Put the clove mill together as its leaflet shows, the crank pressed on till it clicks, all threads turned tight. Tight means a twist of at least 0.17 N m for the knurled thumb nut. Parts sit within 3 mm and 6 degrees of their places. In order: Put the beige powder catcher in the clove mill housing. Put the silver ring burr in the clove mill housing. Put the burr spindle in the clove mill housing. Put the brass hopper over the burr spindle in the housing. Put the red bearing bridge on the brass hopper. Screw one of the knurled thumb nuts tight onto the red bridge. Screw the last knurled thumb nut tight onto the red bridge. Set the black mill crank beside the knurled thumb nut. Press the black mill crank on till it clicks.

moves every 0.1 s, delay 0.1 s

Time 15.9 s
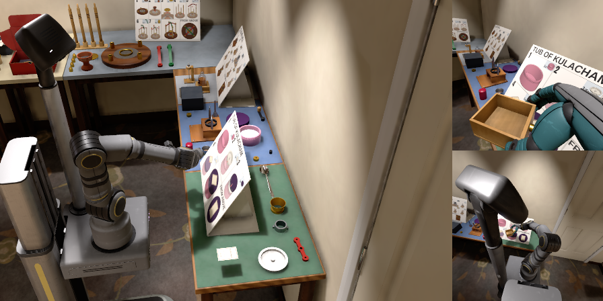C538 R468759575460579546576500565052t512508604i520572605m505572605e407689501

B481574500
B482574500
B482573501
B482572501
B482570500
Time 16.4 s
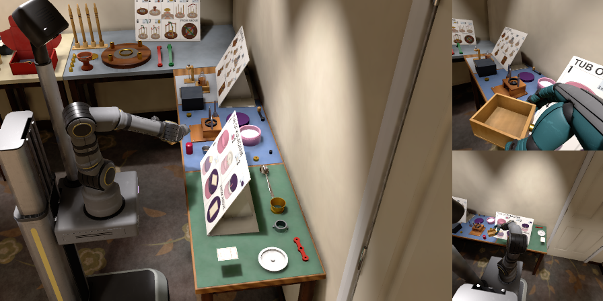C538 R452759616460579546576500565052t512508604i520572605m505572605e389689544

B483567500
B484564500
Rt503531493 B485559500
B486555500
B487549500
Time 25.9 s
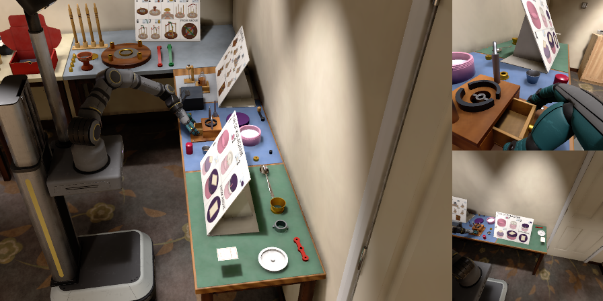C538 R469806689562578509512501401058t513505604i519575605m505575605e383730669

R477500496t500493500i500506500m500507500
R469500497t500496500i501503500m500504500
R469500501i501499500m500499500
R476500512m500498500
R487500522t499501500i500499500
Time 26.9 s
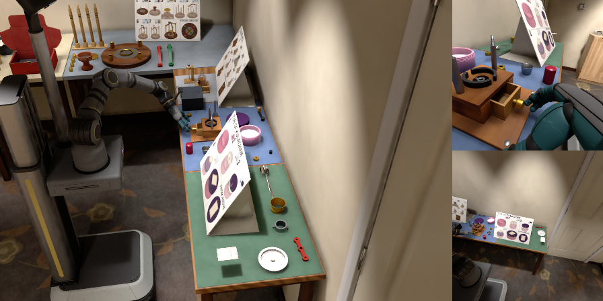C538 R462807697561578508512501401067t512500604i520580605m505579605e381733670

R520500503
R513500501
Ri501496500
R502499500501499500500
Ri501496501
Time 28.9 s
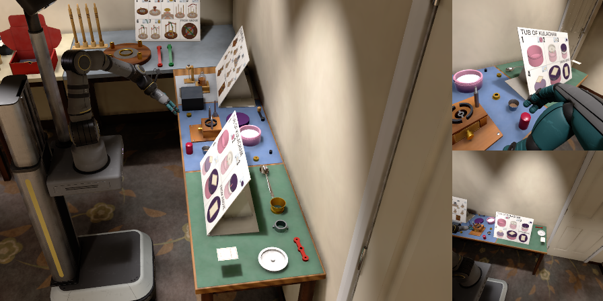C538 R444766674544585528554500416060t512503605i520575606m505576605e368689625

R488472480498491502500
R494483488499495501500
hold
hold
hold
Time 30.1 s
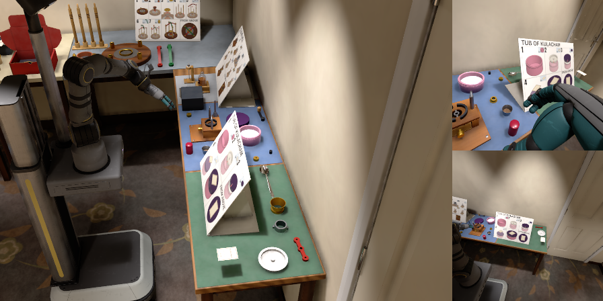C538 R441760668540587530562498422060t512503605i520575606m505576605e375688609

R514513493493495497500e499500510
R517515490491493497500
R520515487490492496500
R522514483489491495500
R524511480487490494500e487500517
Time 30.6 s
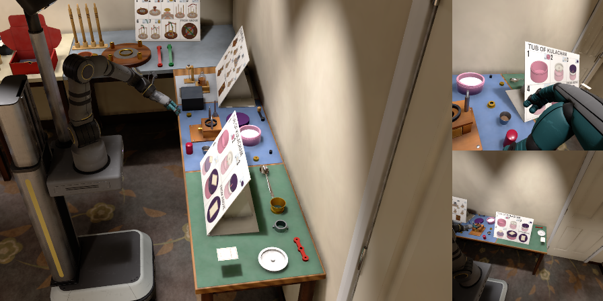C538 R449766664542588522569485430060t512503605i520575606m505576605e373688615

R524507477486489494500e484501518
R524500475486488494500e478502517
R522494472486487493500e474502514
R520486471486487493500e470503512
R516480471487486493500e468504508
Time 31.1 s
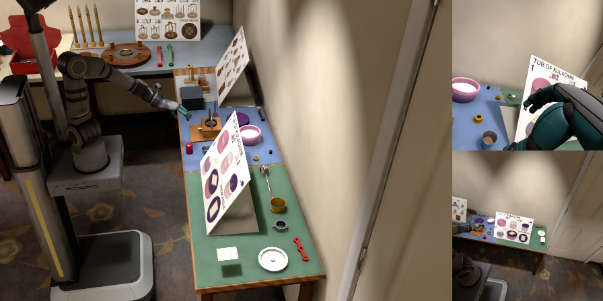C538 R459766652547588511579464450060t512503605i520575606m505576605e363688622

R513473475490485494500e467504503
R510469482493483496500e469504496
R508467493497479498500e474503490
R507467504500475500500e482502484
R504470511501470504500e491500481
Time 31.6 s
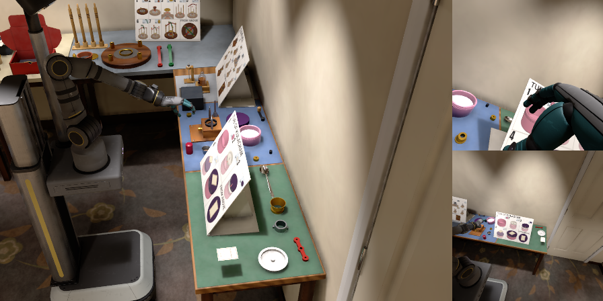C538 R463753647548586517587456478060t512503605i520575606m505576605e351690620

R500474512501468507500e499498479
R495481507499468511500e504496479
R491488498497471513500e508496480
R488496488494475515500e510497482
R486501480492479516500e510497484
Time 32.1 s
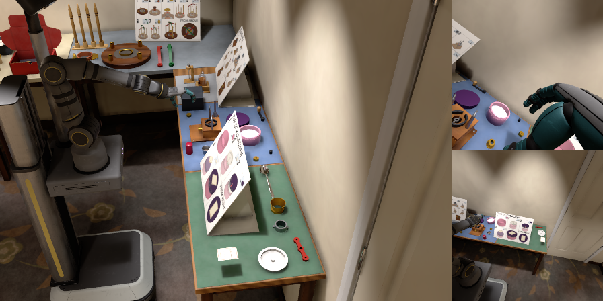C538 R460745649522592531593470522060t512503605i520575606m505576605e352689611

R485505475491483516500e510498487
R485506472492487515500e509498490
R486507473493490514500e507499492
R488505477494493511500e506499494
R492504482495495508500e505500496
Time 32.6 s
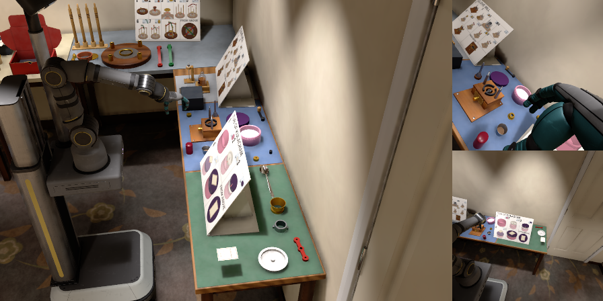C538 R452748638496598522590494543060t512503605i520575606m505576605e355688607

R495502489496497505500e503500498
hold
hold
hold
hold
B501495500
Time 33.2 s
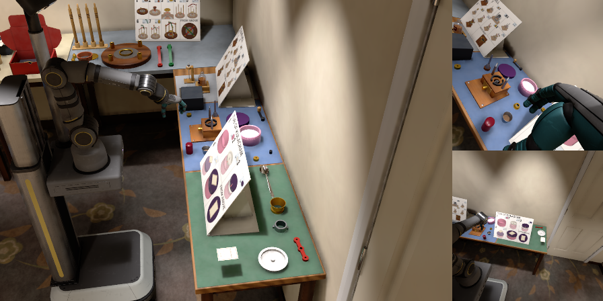C538 R450749635491598518589500545060t512503605i520575606m505576605e356688606

R501500499 B503485500
B505474500
B508465499
B510457499
B511449500
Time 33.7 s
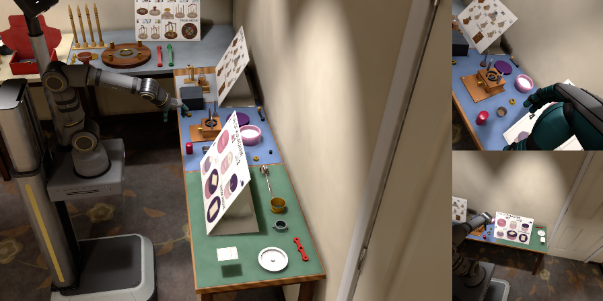C538 R454749623491598518589500545060t512503605i520575606m505576605e361688593

B512442500
B513436499
B514432499
B515430499
B516429499
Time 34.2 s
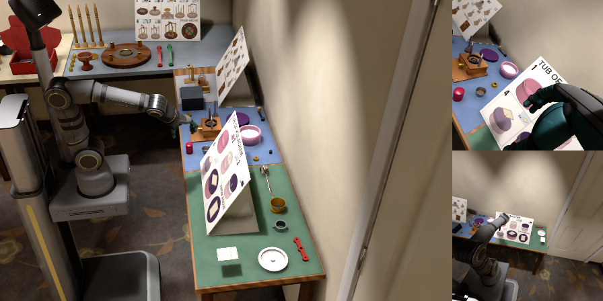C538 R466749593491598518589500545060t512503605i520575606m505576605e373688561

B515430499
B514432500
B513436500
B513441499
B512448499
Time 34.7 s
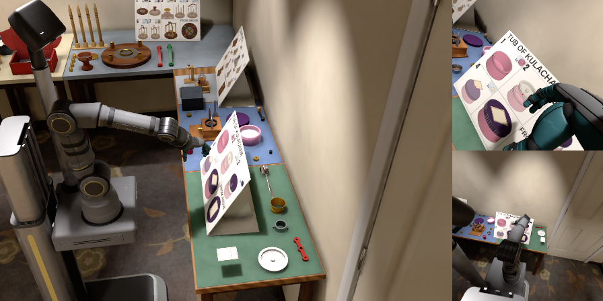C538 R478749559491598518589500545060t512503605i520575606m505576605e385688529

B510456500
B507465500
B505474500
B503484500
hold
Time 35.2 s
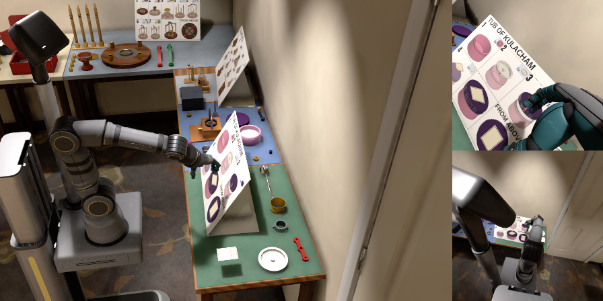C538 R485749540491598518590500545060t512503605i520575606m505576605e391688513

hold
hold
hold
hold
hold
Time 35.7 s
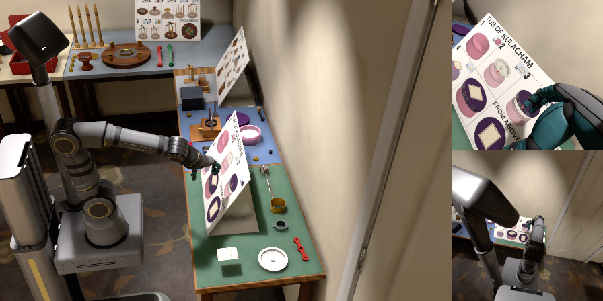C538 R485749540491598518590500545060t512503605i520575606m505576605e391688512

R506487499
R513474499
R525461498
R535457499
R546461500
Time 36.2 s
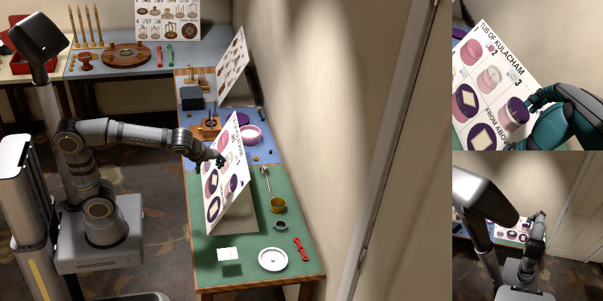C538 R492737540491598518590500545060t512503605i520575606m505576605e396687514

R554471501
R561485502
R564499503
R564512503
R561522503
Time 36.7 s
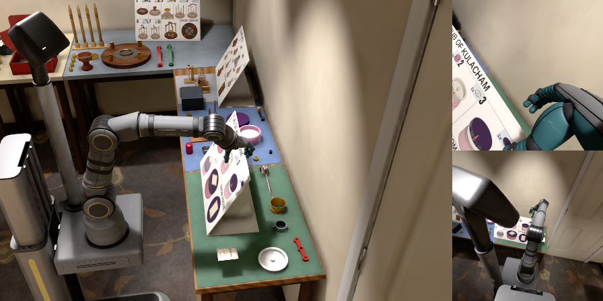C538 R515730540490598518589501545060t512503605i520575606m505576605e417689517

R558531503
R555537504
R551542504
R547546503
R543550502
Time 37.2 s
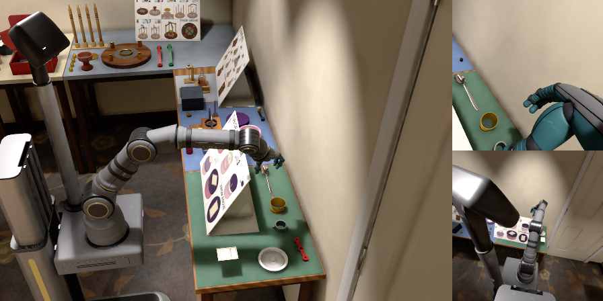C538 R542747542490598518589501545060t512503605i520575606m505576605e446705519

R539554501501500499500
R533557499
R528560498
R520562497
R513563496
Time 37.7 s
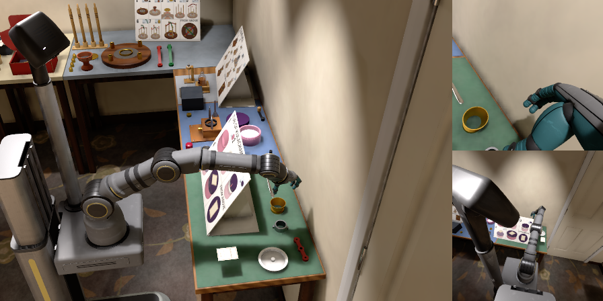C538 R556772542490598518589500545060t512503605i520575606m505576605e460723518

R502562494
R494558492
R491549493
R492538495
R495522498
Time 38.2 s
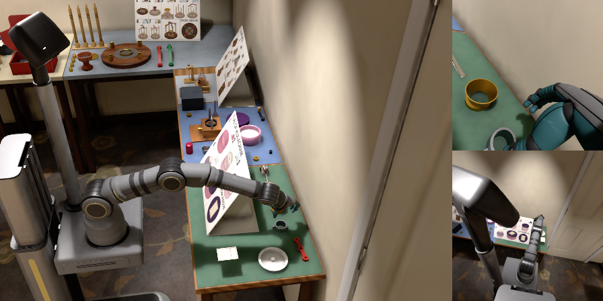C538 R555797539491598519589500545060t512503605i520575606m505576605e462728516

R498510499
hold
hold
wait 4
R499499500
hold
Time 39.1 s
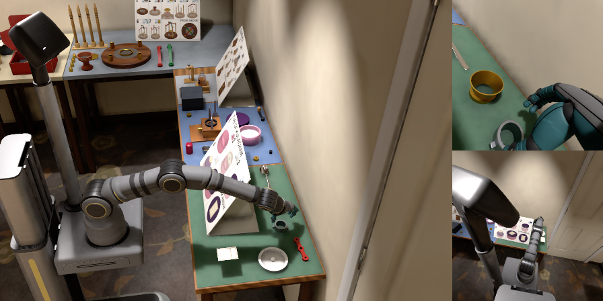C538 R554799539491598519589500545060t512503605i520575606m505576605e463729515

hold
R500499499
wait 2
R500509499500498500500
R500519498500495500500
R500526498
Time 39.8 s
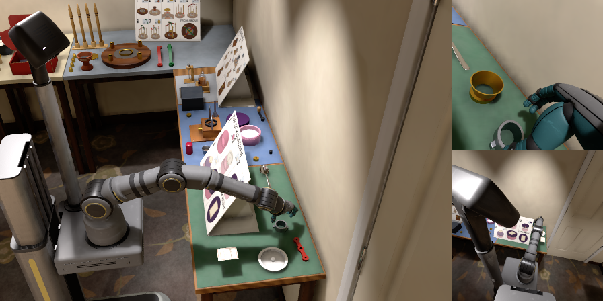C538 R554801539491598518589500546060t512503605i520575606m505576605e463730515

R500524498
R500516499
hold
R500501500500500500500
hold
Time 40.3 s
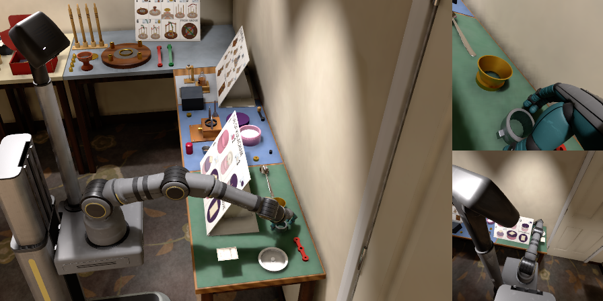C538 R554808538490598518587500549060t512503605i520575606m505576605e465735514

hold
Rt500502500i500498500m500497500
R500500499500501500500t500504500i500496500m500495500
Ri500496500
R500500499500500500500t500504500i500496500m500495500
R500499500500499500500t500504500i500496500m500495500
Rt500504500i500496500m500495500
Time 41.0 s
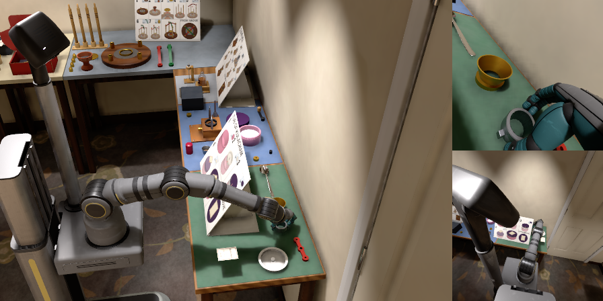C538 R554809538490598518587500548050t512507605i520570606m505570605e465735514

Rt500504500i500495500m500495500
Rt500504500i500495500m500495500
Rt500504500i500495500m500497500
Rt500500499i500499500m500499500
Rt501507499i500497499m500496499
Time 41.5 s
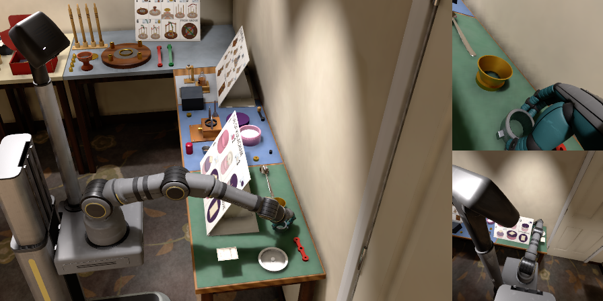C538 R554808539490598518587500549041t513510604i520565605m505564606e465735514

Rt501515498i499493499m500493498
Rt501520497i499491498m500490497
R500498499
R500490496t501520496i499490498m500490497
R500480492500499500500
R499469482500497500500
R497462473500495500500
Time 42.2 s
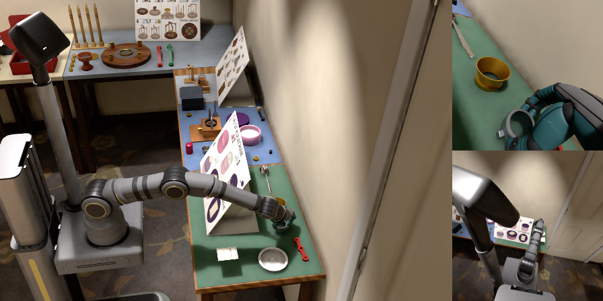C538 R554805537490598518587500550039t512512604i520564605m505563605e464732513

R494453469500494500500
R491448473500494500500
R487445484500494501500
R483445496500494501500
R480448511e482467508
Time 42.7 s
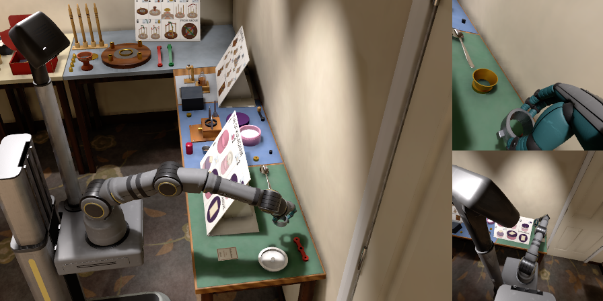C538 R551783526488598517582500557039t512512604i520564605m505563605e459722508

R479454522500497500500e479466513
R481465528e481471515
R484476525
R490487517
hold
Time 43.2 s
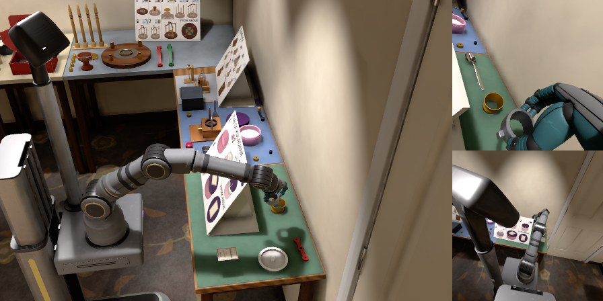C538 R543767535488598516580500560039t512512604i520564605m505563605e452711513

hold
hold
hold
B501506500
B502517500
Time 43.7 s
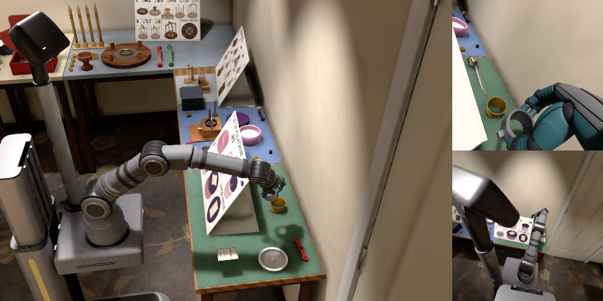C538 R542766537487598516580500560039t512512604i520564605m505563605e451710514

B504530500
R500499503500500500500 B506541500
B507551500
B508559501
B509565501
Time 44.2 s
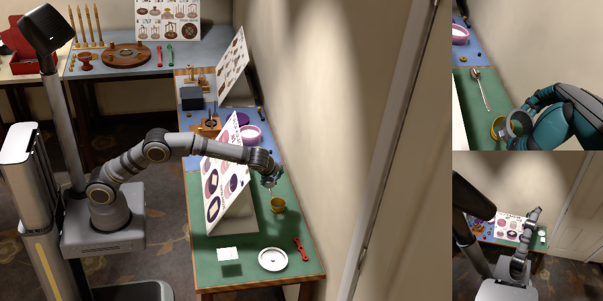C538 R542766560487598517580500560039t512512604i520564605m505563605e451710537

B509568500
B509568500
B509565500
B508560500
B507553500
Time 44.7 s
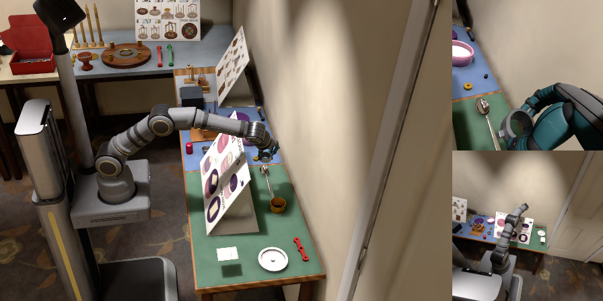C538 R542766594487598516580500560039t512512604i520564605m505563605e451710571

B506544500
B505534500
Rt503520496 B503521500
B501509500
hold
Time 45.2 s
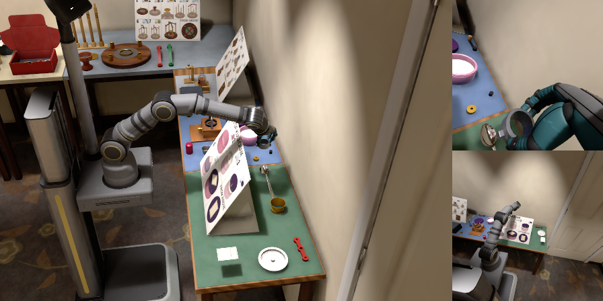C538 R541766610487598516580500560039t513512604i520564605m505563605e451710585

hold
hold
hold
hold
R499498501t500520496
R495494511
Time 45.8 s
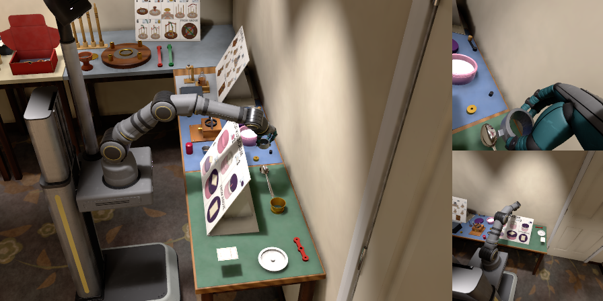C538 R541766609487598517580500560039t514512604i520564605m505563605e451710586

R490489524
R484479537500499500500
R480471544500498500500
R478464547
R477462548500498501500
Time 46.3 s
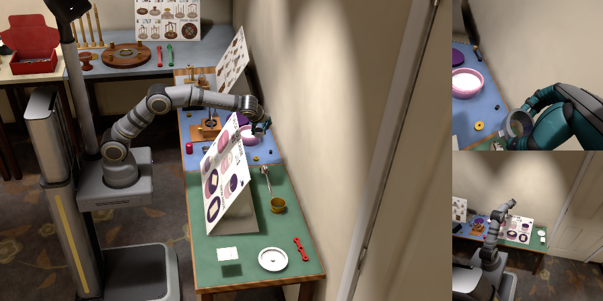C538 R535757625487598516579500561039t513512604i520564605m505563605e444703591

R476462548500498501500
R475463548500497501500
R473465548500497500500
R472468549500497500500
R469473550
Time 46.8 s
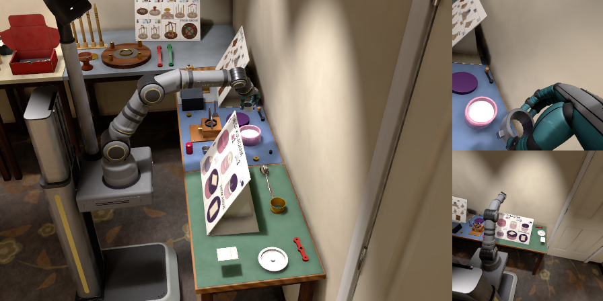C538 R524741646486598515577501564039t513512604i520564605m505563605e437699598

R467480551500498501500
R465490552501498501500
R464500551501497500500
R464514548500497500500
R465526543500497500500
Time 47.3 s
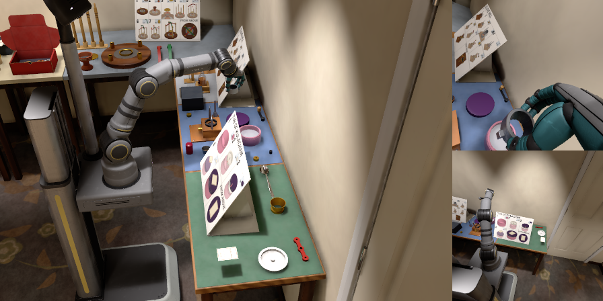C538 R508738670485598515575501567039t513512604i520564605m505563605e430696604

R467538537
R470546531500498500500
R473552525500498500500
R476555521500497500500
R479558517
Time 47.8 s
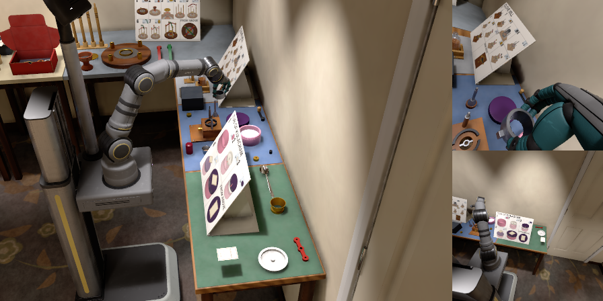C538 R495759684485598514572501569039t513512604i520564605m505563605e427696607

R481559514500498500500
R483558511500498500500
R484556509
R489549505
R493539503501499500500
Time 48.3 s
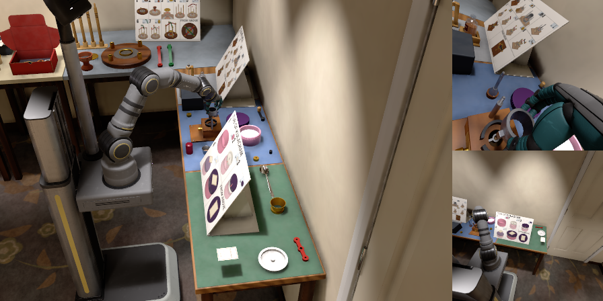C538 R488784690484598514570502571039t513512604i520564605m505563605e432700612

R497524500
hold
hold
hold
hold
R501500501505502501500
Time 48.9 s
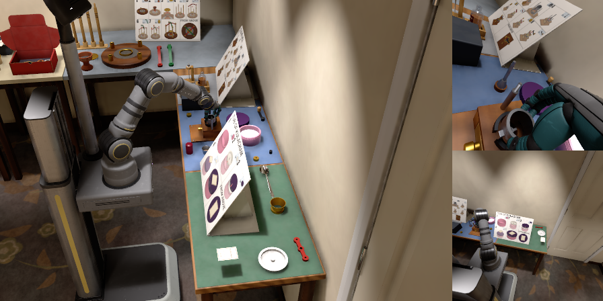C538 R487791690484598514570501572039t513512604i520564605m505563605e435702613

R501502502509504502500
R501504501509504502500
R501504499
R501503498
R501502496499500500500
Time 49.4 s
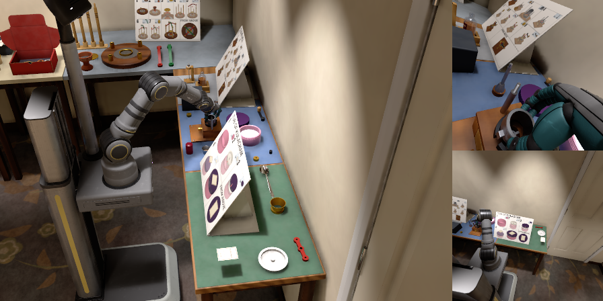C538 R487792691483596523573496569039t513512604i520564605m505563605e439704609

R500503498494500500500
R499503501489500499500
R499503503489500498500
R500504502
R501506500
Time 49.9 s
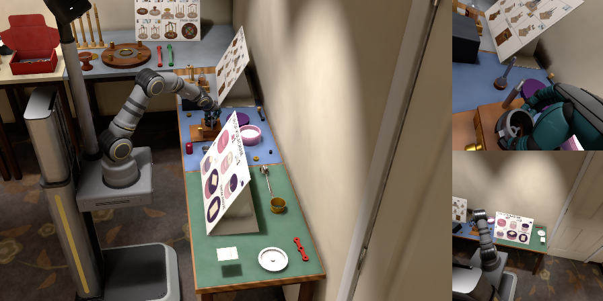C538 R487794691484598512573503569039t512512604i520564605m505564605e434704617

hold
R500502499
R500502499
hold
hold
R500499499500500500500
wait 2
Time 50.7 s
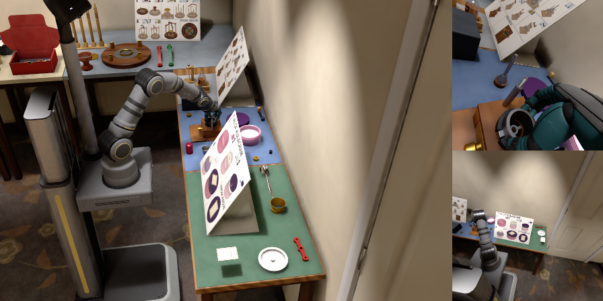C538 R487795691485598512573502569039t512512604i520564605m505563605e434704617

hold
R500501500500501501500t501512498i499494499m500494499
R500502500500502501500t500502500i500499500m500499500
R500502499500501501500t500499500i500501500m500501500
R500502499500499500500t500499500i500502500m500502500
Rt500499500i500503500m500503501
Rt500499500i500503500m500504501
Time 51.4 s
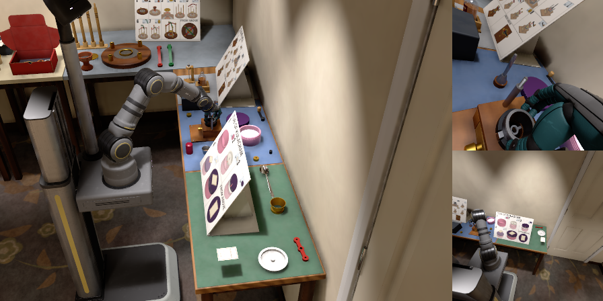C538 R487795691485598512573502568043t512509604i520565605m505564604e434704617

Rt500495500i500506500m500509501
R500500499t500497500m501511501
R501494500m501512501
R501487500m501506501
R501482500t500501500m500499500
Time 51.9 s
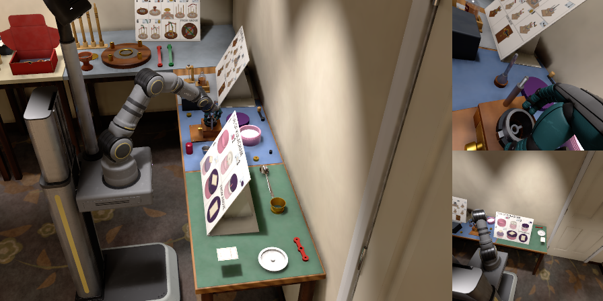C538 R487794691485598512573503568055t512506604i520571605m506575605e433704617

R501484499
R501490499
R500495499m500499500
hold
hold
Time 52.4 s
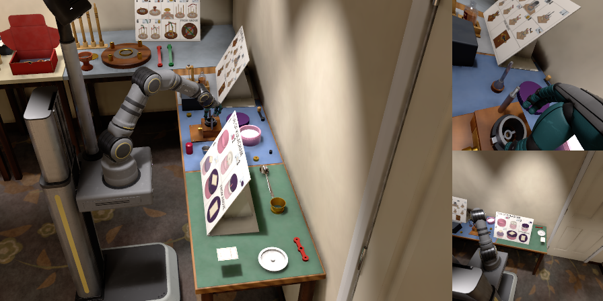C538 R487789691485598512573503568053t512507604i520572605m505573605e432702616

hold
R505489502t501506500i500494500m500494500
R509477507499501499500t501511500i500488500m500489500
R514464515497502497500t500512500i500487500m500488500
R515460523496503495500t500511500i500490500m500489500
R513464532496503494500t500503500m500495500
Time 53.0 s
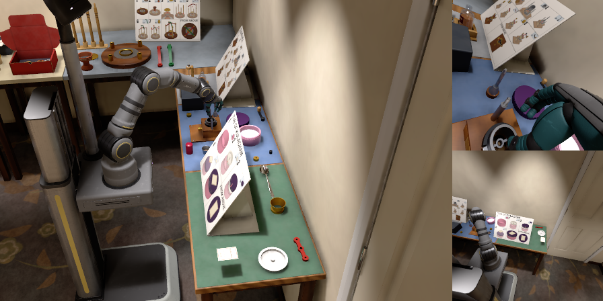C538 R491781694487599510574503567030t513517604i520560605m505561605e429702620

R509473539496504494500t500503500m500496500
R502488546495504495500i499499500
R497500550495504495500t501515496i499492498m500492497
R492512548495503494500t500502500i500499500m500499500
R491518541496503494500t501511497i499495499m500495498
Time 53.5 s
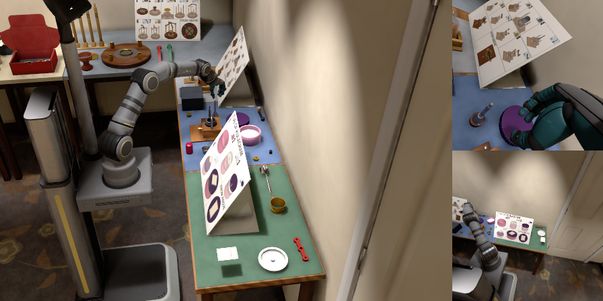C538 R493774713495600503578502563012t513528603i520552604m505553604e427716635

R492522527t499495501i500504501m500503501
R496522513m500503501
R499516504t499493502
Rt500497501
R500502499
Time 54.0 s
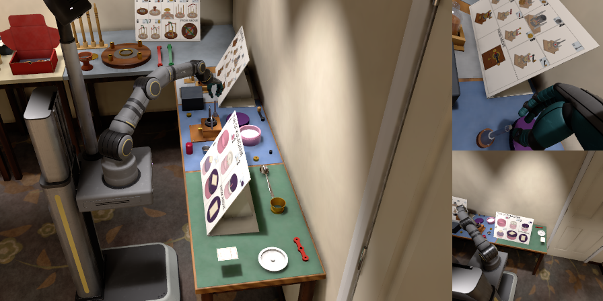C538 R491782723499600500579500561018t512524604i520555605m506555605e427724641

hold
hold
R501508499
R502518499
R502527499
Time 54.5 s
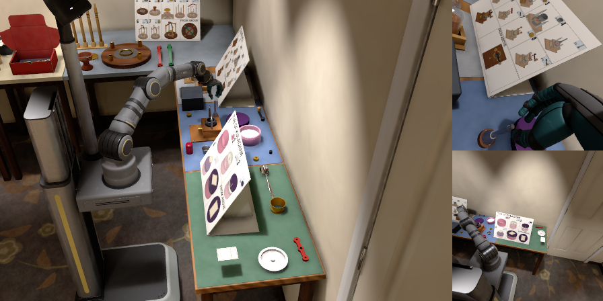C538 R491783723500600500579500561020t513523604i520556605m506555605e427724641

R501528499
R500529499
R500528499500500499500
R500527499
R501523499
